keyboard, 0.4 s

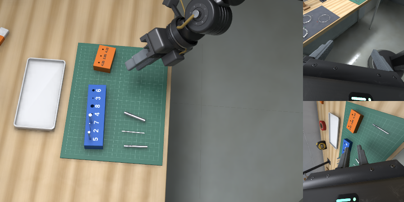R 10 942 602, -67 73 -9, 64 64 43, 22. L 410 826 -110, -53 56 64, 83 20 51, 110. Camera 1015, 4 88 48, 100 -5 0

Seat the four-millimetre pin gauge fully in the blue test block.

R> d33 f20 w38 i34 q23 j4
